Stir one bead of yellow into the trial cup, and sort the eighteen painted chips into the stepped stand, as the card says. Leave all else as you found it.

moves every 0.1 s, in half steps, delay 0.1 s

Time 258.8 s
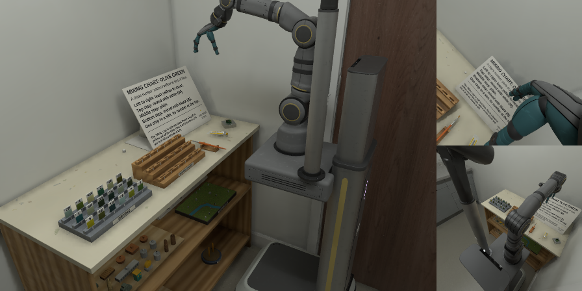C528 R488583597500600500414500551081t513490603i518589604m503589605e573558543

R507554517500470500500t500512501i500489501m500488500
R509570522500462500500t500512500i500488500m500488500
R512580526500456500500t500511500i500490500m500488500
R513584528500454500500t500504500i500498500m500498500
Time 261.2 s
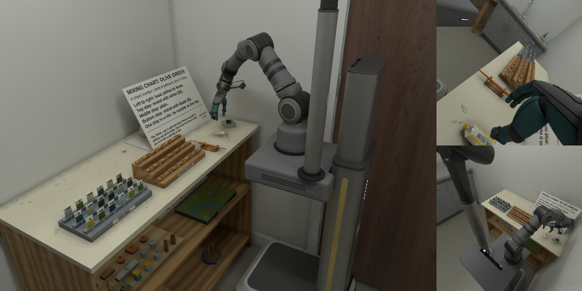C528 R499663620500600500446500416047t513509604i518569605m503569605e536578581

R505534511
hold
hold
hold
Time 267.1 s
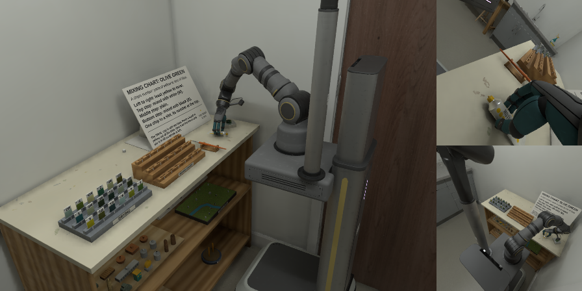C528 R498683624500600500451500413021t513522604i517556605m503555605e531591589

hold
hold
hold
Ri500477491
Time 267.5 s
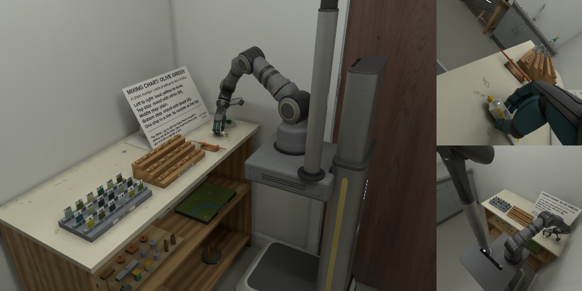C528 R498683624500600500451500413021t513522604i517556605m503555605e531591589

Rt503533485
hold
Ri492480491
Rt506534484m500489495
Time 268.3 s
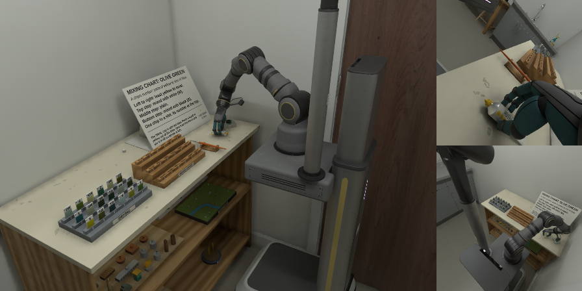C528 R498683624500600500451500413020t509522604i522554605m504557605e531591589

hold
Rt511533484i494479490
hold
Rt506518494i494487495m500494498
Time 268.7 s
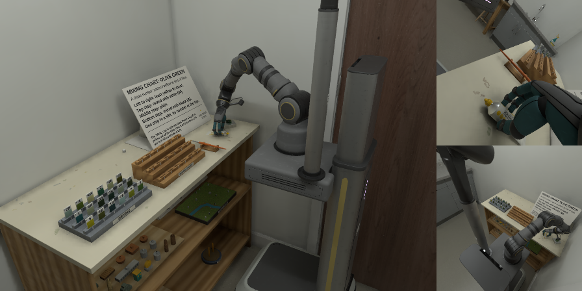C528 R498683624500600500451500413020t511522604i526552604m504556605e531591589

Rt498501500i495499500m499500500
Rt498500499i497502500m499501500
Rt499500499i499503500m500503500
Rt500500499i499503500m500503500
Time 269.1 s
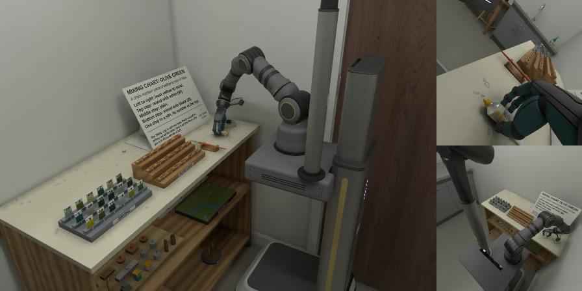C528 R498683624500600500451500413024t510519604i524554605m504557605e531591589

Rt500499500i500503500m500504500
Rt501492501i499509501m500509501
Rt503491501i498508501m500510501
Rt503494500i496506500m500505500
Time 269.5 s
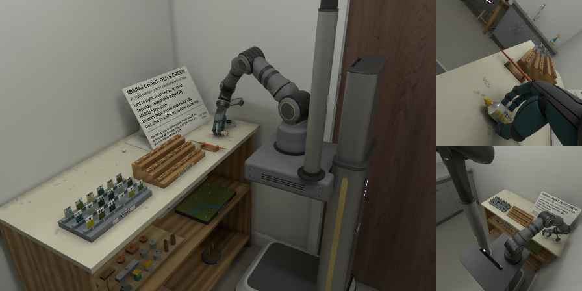C528 R498683624500600500451500413035t510515604i523561605m504564605e531591589

Rt502499500i496503500m500500499
Rt501502500m500498500
hold
hold
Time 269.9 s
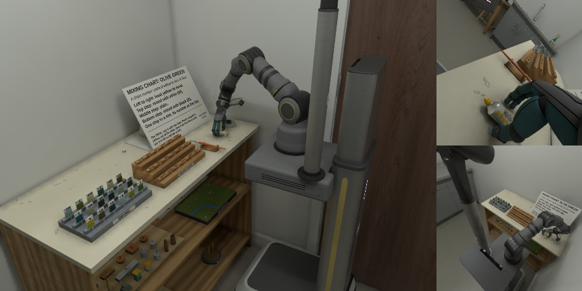C528 R498683624500600500451500413041t513513604i518566605m504566605e531591589

R500476500t500505500i500495500m500495500
R498456501t500505500
R497448497500508500500i500495500m500495500
R494458495500520500500t500504500i500496500m500496500
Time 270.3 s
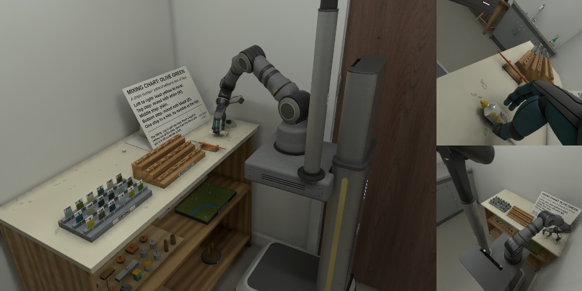C528 R498678624500600500450500413032t513517604i518561605m504561605e532588588

R491474490500532500500t500504499m500498499
R488486489500542500500t501514497i499490498m500495499
R488494487498548501500t500501500i500498500m500499500
R487496485498550501500t500507499i500494499m500496500
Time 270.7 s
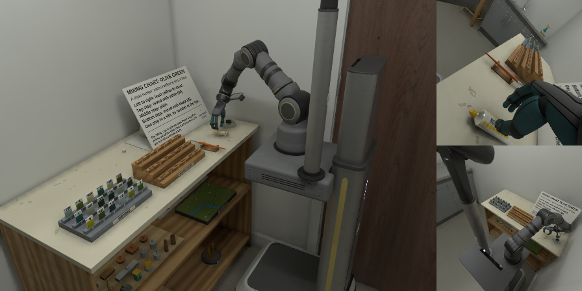C528 R496675622500600500433500425017t513526603i518554605m504557605e534583584

R487498485500550500500t499494502i500505501m500502501
R487496485500550500500
R487496485500550500500
R487496485500550500500t500498500e507472469
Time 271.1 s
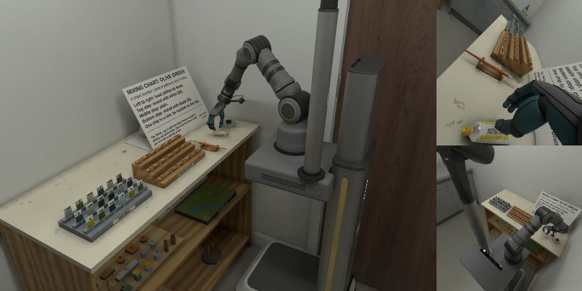C528 R494675620500600500415500447025t512521605i518558605m504559606e536578580

R487498485500550500500
R487498485500550500500
R487498485500550500500
R487496485500550500500
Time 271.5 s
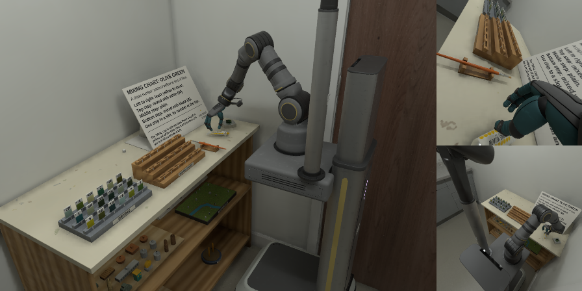C528 R492674618500600500404500473026t512520604i518559605m504559606e537574575

R487498485500550500500
R487498485500550500500
R487498485500550500500
R485496486500550500500
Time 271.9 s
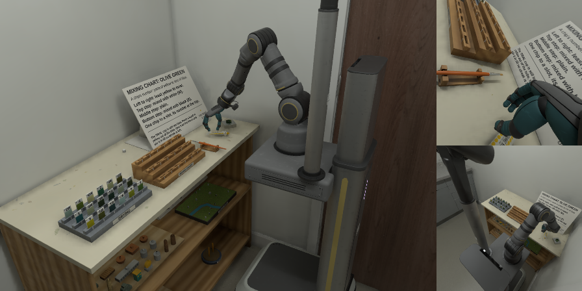C528 R490674615500600500400500501026t512520604i518559605m504559606e539570571

R485496486500550500500
R485496486500550500500
R487498485500550500500
R487498485500550500500
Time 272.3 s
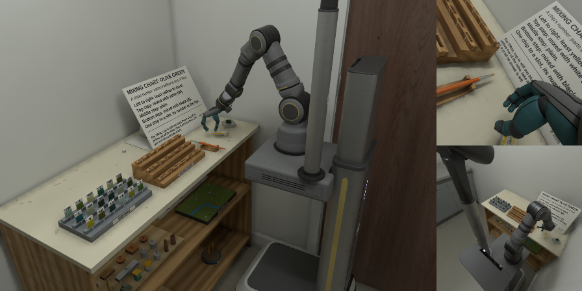C528 R487674613500600500404500528026t512520604i518559605m504559606e541567566

R487498485500550500500
R487496485500550500500
R487496485500550500500
R487498485500550500500
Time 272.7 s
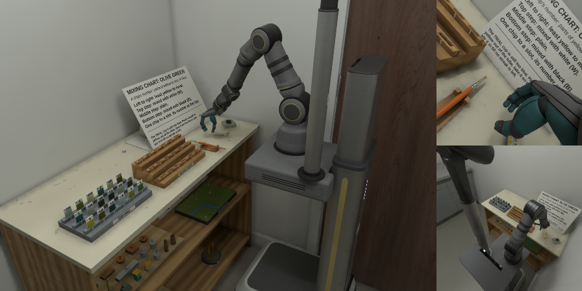C528 R485673610500600500416500554026t512520604i518559605m504559606e541565562

R487498485500550500500
R485498486500550500500
R485496486500550500500
R486496488502550499500
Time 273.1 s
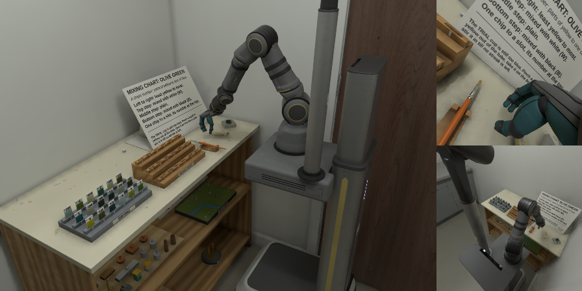C528 R483673608500600499434500575026t512520604i518559605m504559606e535567551

R486496488502550499500
R485496486502552499500e472520444
R485496486500552500500e483514463
R486496488502550499500e488510483
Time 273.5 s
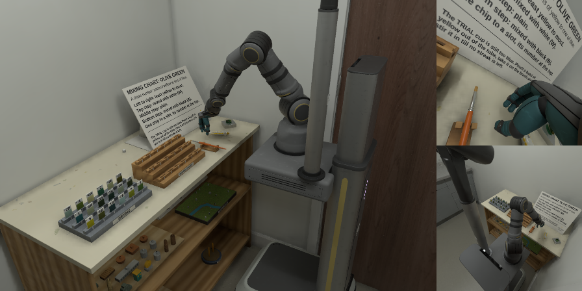C528 R481673605500600499458501591026t512520604i518559605m504559606e530569542

R486496488502550499500e490508495
R486498488502550499500e487510500
R486498488500550500500e487510506
R486498488500550500500e483512507
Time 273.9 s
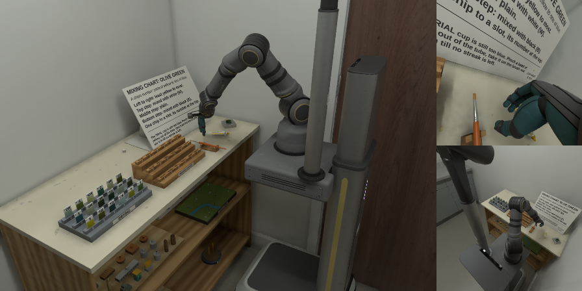C528 R479672603500600500481500598026t512520604i518559605m504559606e529571541

R485498486500550500500e483512512
R487498485500550500500e482512518
R487498485500550500500e481514520
R487498485500550500500e481516520
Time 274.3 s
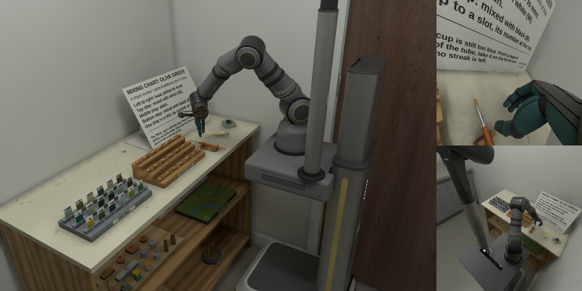C528 R477672601500600500513500599026t512520604i518559605m504559606e526573544

R485498486500550500500e479520521
R486496488500548500500e479520521
R489498491500542500500e481518520
R491498492500532500500e486514517
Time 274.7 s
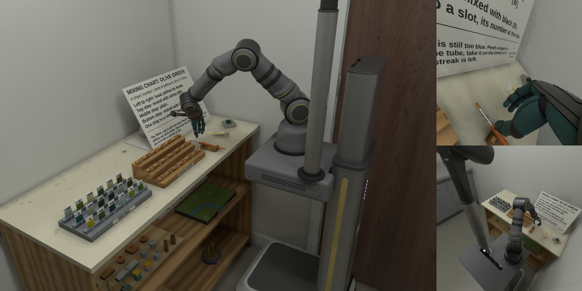C528 R474672599500600501536500593026t512520604i518559605m504559606e523575546

R496500495500520500500
hold
hold
hold
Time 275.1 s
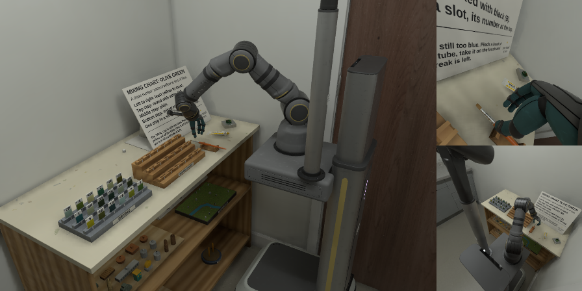C528 R474672598500600501547499588026t512520604i518559605m504559606e521577548

hold
R504518499498502501500
R508538498e490512514
R508552498e484520515
R504550499e482520518
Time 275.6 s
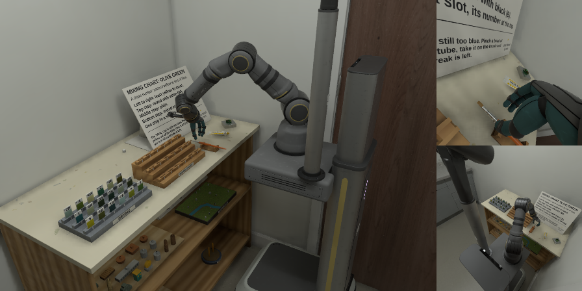C528 R474676597500600500548500588026t512520604i518559605m504559606e520579550

R502536499e487516512
hold
hold
Rt500503500i500497500m500496500
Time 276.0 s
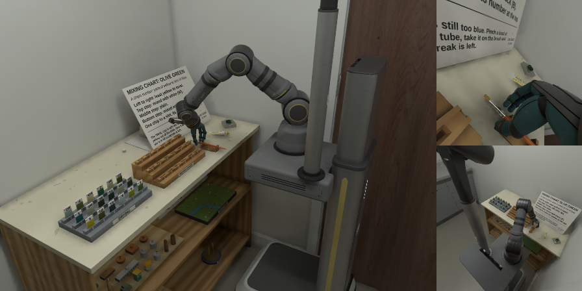C528 R474681597500600500548500588026t512520604i518559605m504559606e518581551

Rt500505500i500494500m500494500
Rt500505500
Rt500504500i500494500m500494500
Rt500504500i500494500m500494500
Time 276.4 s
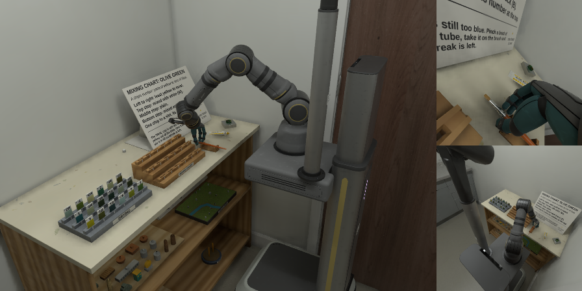C528 R475681597500600500548500588015t513525604i518553606m504553606e518581551

Rt500504500i500494500m500494500
Rt500504500i500494499m500494499
Rt500504500i500494499m500494499
Rt500501500i500496500m500498500
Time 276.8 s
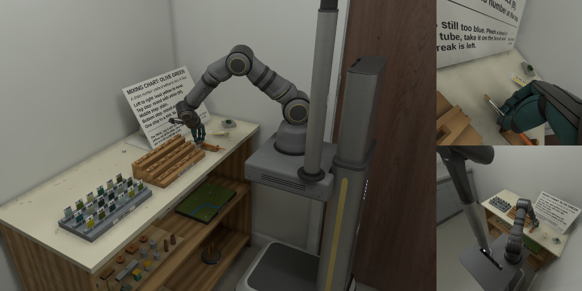C528 R475681597500600500548500588006t513528605i518546605m504546606e518581551

Rt500505498i500498499m500499499
Rt501508497i500497498
hold
Rt501508498i500495499m500496499
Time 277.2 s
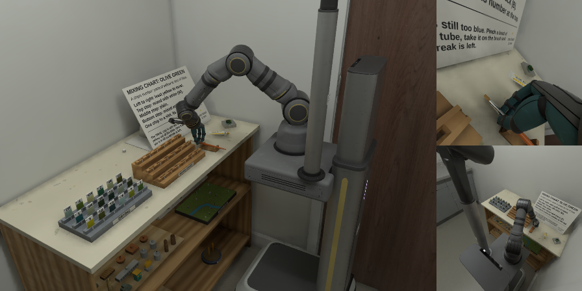C528 R475681597500600500548500588005t513529604i518546605m504547605e518581551

hold
Ri499494498
hold
hold
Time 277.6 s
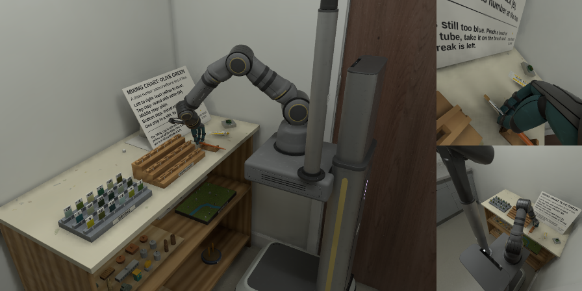C528 R475681597500600500548500588004t513529604i518545605m504546606e518581551

Rt500504499i500498499m500498499
Rt500501500i501500500m500501500
Rt500499500i501501500
Rt500498500i500502500m500502500
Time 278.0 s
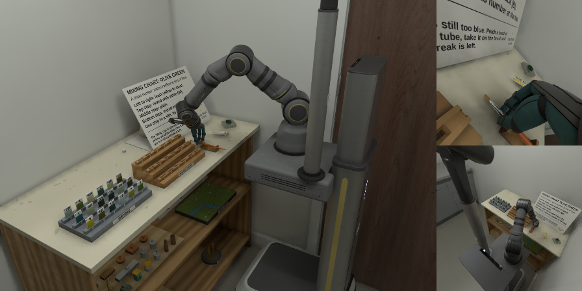C528 R475681597500600500548500588006t513528605i518547606m504547606e518581551

Rt500498500i500502500m500502500
Rt500497500i500503500m500503500
Rt500492500i500510500m500510500
Ri500511500m500510500
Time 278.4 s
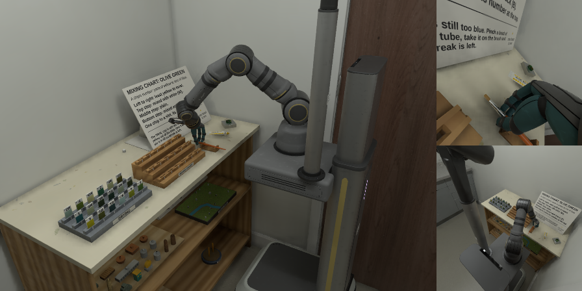C528 R475681597500600500548500588014t513524605i518551605m504551606e518581551

Rt500496500i499508500
hold
Rm500501499
hold
R501494502
R501482502
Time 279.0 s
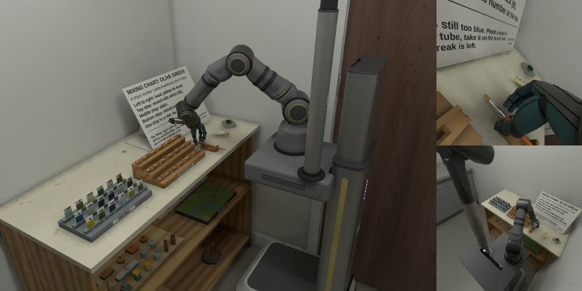C528 R475681597500600500548500588026t513520605i517558605m504559605e518581551

R501470502
R501462502
R500458500
R502460499
